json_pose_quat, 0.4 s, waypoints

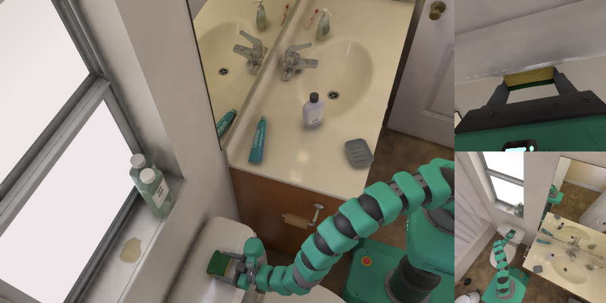R 697 359 308, 97 1 -25, -1 100 -1, 78. Camera 311 770 1759, 32 -49 -81, -91 -39 -12
{"arm": {"position": [0.697, 0.359, 0.308], "rotation": [0.613, -0.010, 0.790, -0.001], "gripper": 0.078}}

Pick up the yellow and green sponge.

{"arm": {"position": [0.693, 0.363, 0.351], "rotation": [0.612, -0.014, 0.791, 0.002], "gripper": 0.076}}
